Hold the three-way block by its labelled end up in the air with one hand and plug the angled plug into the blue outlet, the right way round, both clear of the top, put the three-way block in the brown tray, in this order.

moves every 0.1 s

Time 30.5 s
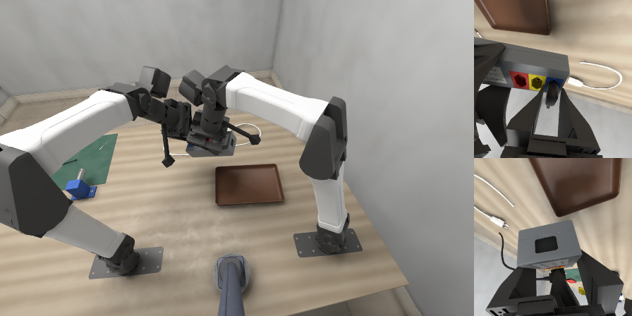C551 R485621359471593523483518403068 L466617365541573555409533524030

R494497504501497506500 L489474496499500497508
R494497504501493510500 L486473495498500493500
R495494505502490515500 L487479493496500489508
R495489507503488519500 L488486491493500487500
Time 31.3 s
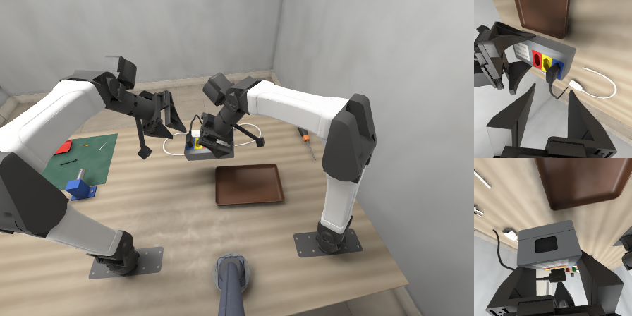C551 R483626360445583509501512401068 L457607360557568546419556517061

R490487505503486520500 L494497485494497485507
R490486506503486521500 L496497485495497485500
R490485506503486521500 L499497487497497485507
R489483505503485521500 L501497487498497484500
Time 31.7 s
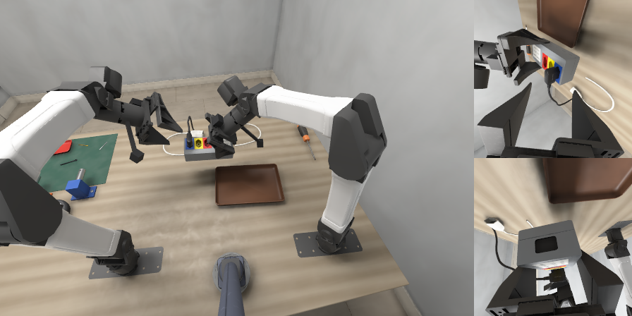C551 R482628361429570496516511402068 L455606355568559543431572509075

R489482504504485521500 L502497488499497484500
R488483504503485522500 L504498488500496484500
R489487504502486521500 L504499489500496485500
R490490503502487518500 L504499490500497487500
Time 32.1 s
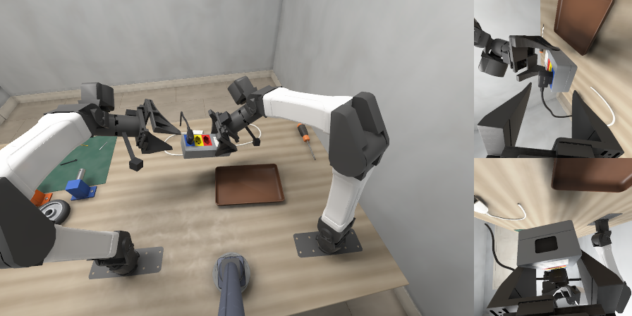C551 R480626362417553483529516406068 L456606351576545546447585505075

R492492502502489514500 L503498493501498490500
R493493501 L502499495501499494500
R494492501502496507500
hold
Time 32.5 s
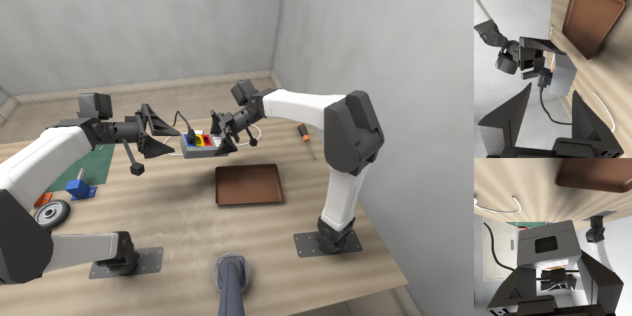C551 R479626362414544475536519409068 L457606348580536548457590504075

R494489501502497506500
hold
hold
R495489501
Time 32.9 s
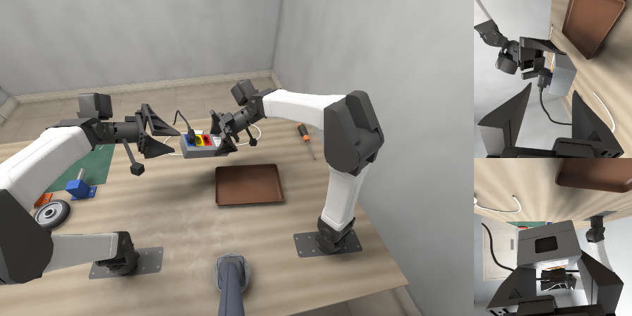C551 R479626362414544475536519409068 L457606348580536548457590504075

hold
L500500501500502499500
L499502503499504499500
L501503506500505499500
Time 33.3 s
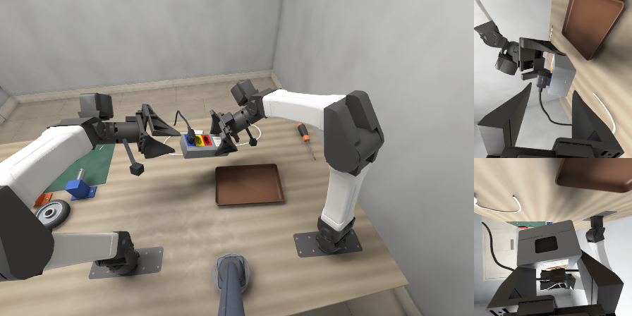C551 R479626362414544475536519409068 L457607349581537546457590504075

L505502507501504499500
L507503506501503500500
L507505504499501500500
L504505502
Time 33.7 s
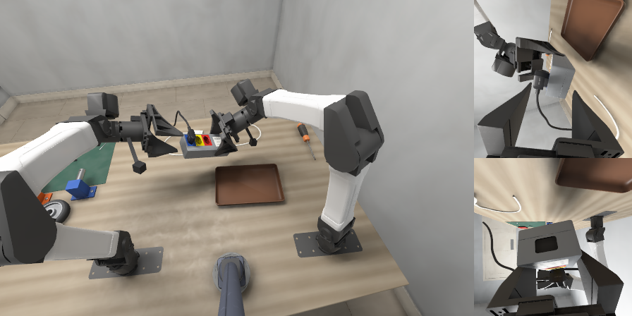C551 R479626362414544475536519409068 L459609350583536543457590505075

hold
hold
L501504500498500500500
hold
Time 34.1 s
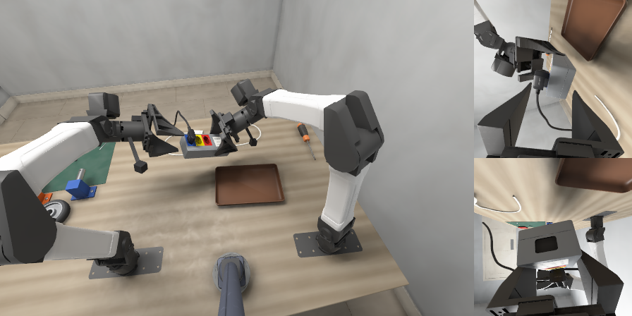C551 R479626362414544475536519409068 L459609351583536543458590505075

hold
L502504501
L504505501
L506505502
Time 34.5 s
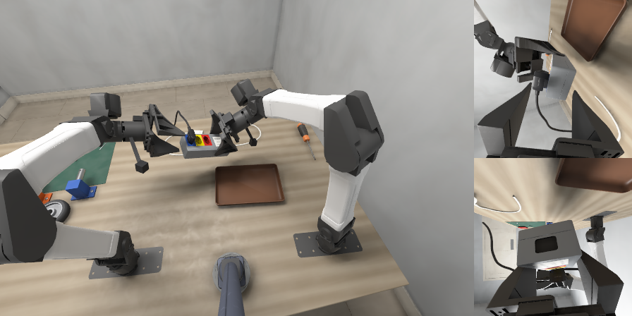C551 R479626362414544475536519409068 L460609351583536543458590505075

L507504502
L506498501499500501500
L506491500500500501500
L506492502
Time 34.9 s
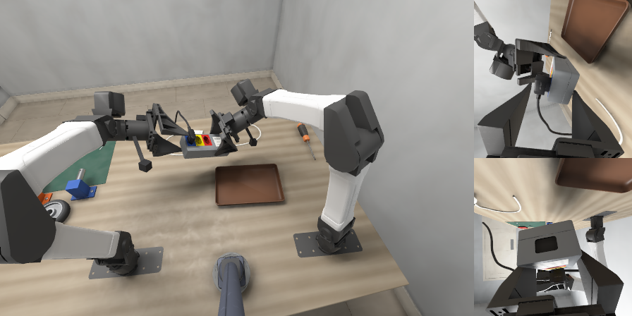C551 R479626362414544475536519409068 L462608351582537542457590504075

L507499504500500500500
L508503505
L509505506
L510507505
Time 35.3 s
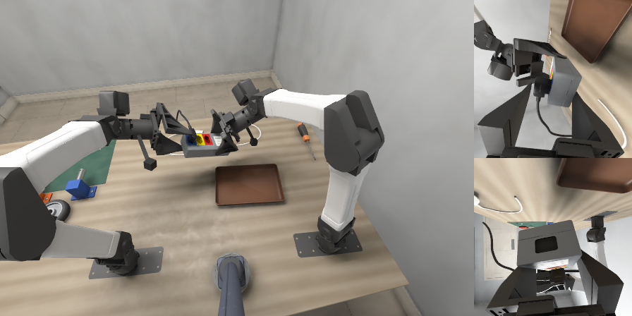C551 R479626363414544475536519409068 L465609353582537543457590505075

L510509505
L507509504
hold
hold
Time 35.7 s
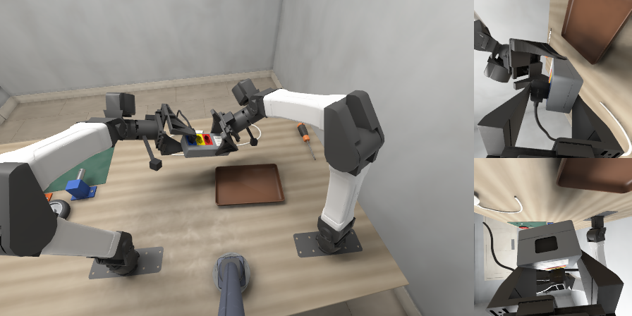C551 R479626363414544475536519409068 L467611354583537542457590506075

hold
L500505500498499500460
L499506500498499500460
L499506500499499501460
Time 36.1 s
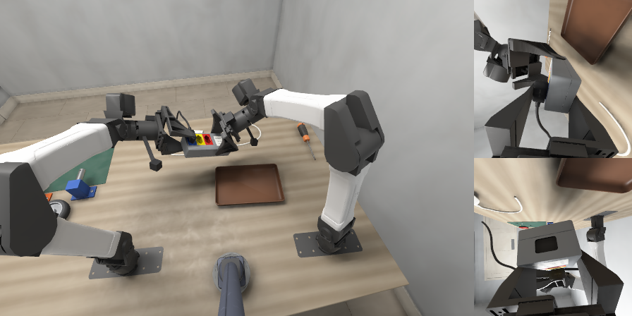C551 R479626362414544475536519409068 L467611354583537543457590505064

L500504500499500500460
L500504501499499500460
L501503500499500500460
hold
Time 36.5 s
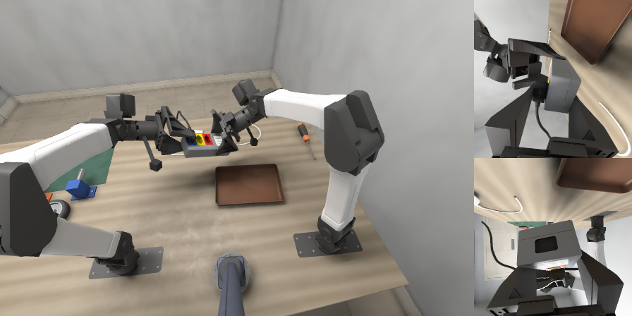C551 R479626363414544475536519409068 L467611354583537542457590505064

hold
L500503501
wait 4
L499503500499500500510
L498502499499500500511
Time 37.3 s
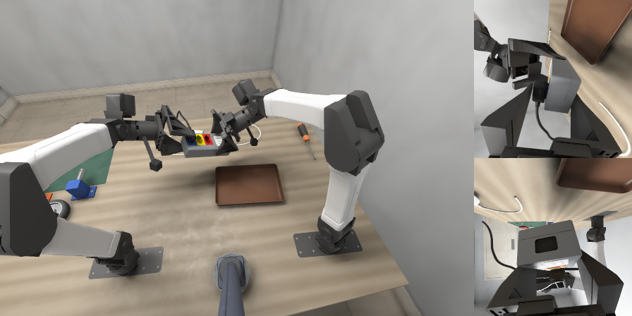C551 R479626363414544475536519409068 L467611354583537543457590505075

L498502498
L496501497
L489497494499500500500
L483493490
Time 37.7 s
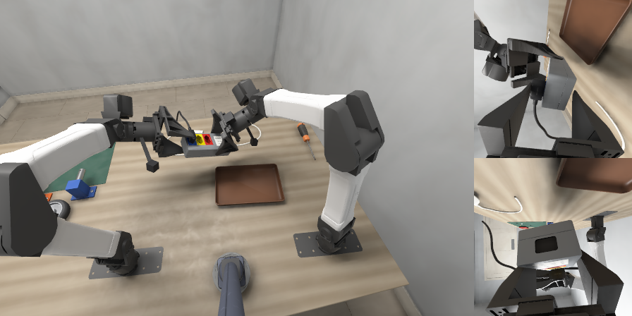C551 R479626362414544475536519409068 L464612353583538542457590503075

L479487488
R495490500502497505500 L478483490503500501500
R503493497502499503500 L489475501507500504500
R513498493501501499500 L503467512511500508500
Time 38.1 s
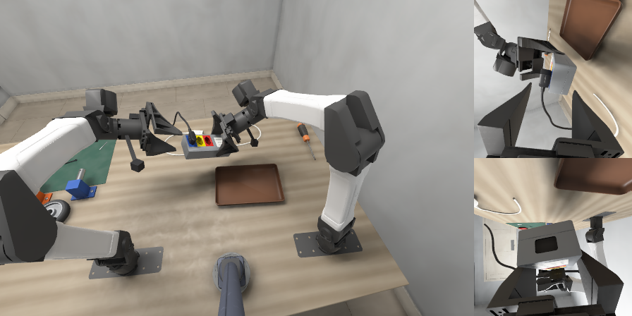C551 R480628362414545475536518408068 L458605351581539544454589507075

R528503488501504494500 L513459521515498509500
R541504485501507490500 L519456523517498509500
R547503482502508489500 L518461519514498507500
R546504481502507489500 L514469514510498504500
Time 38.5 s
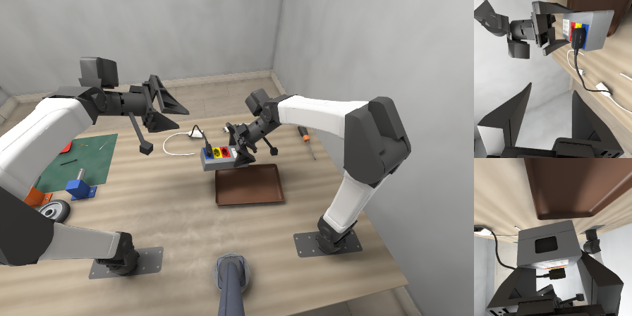C551 R498635355423561482528508404068 L464590359576538554444580523075

R545506479501506489500 L508483508506499502500
R542508479500505489500 L504493504
R534507482501504491500
R525504486501502494500
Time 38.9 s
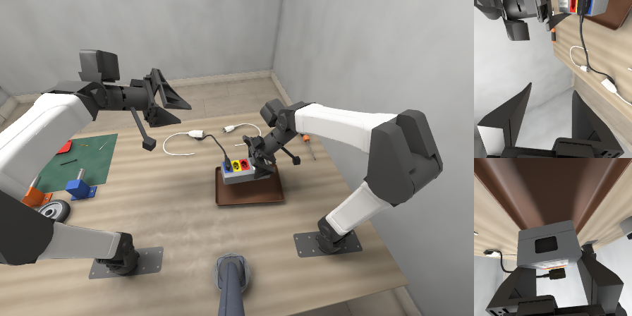C551 R514641346435574486522501403068 L466588360575537555443579525075

R513499493502501498500
hold
hold
hold
R496498503502500504500
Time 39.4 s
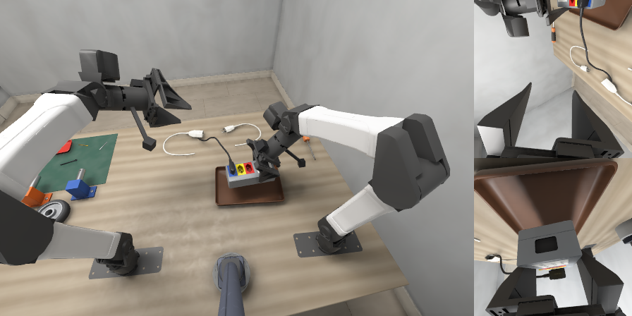C551 R517642345437576486521500402068 L466588360575537555443579525075

R497504504502501504500
R498515502501502502500
R500523500500503501500
R501526499499503501500
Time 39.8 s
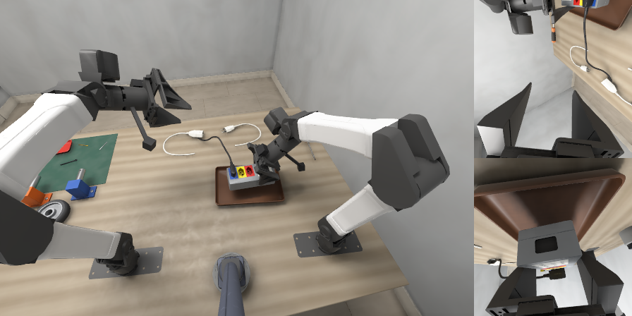C551 R518648345437577488519500402068 L466588360575537555443579525075

R500523498499502501500
R498517501
R497512503
R496510504
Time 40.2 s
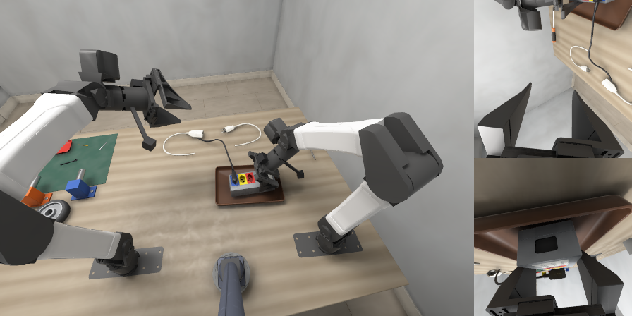C551 R519656343438577488518498402068 L466588360575537555443579525075

R496510503
R497512501
R498513498
hold
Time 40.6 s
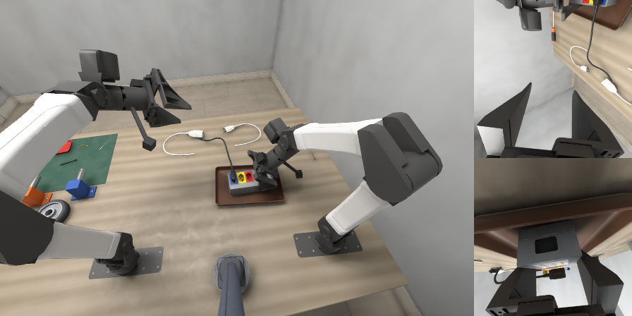C551 R518656345436576490517501401068 L466588360575537555443579525075

R500513498
hold
R499513497
hold
R499511499
R498508500499500501500
R496504501500500501500
R496501503500500502510
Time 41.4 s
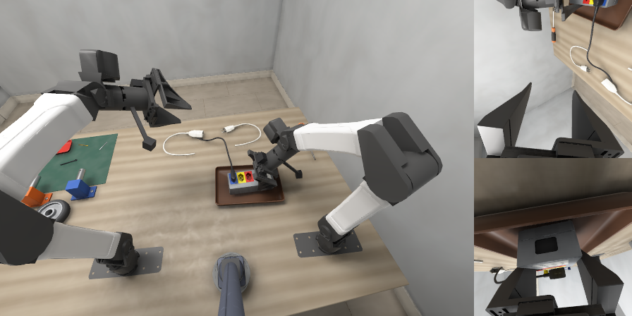C551 R518656345436576491516501401069 L466588360575537555443579525075

R496500503
R495499503501499501500
R497495504
R499489505
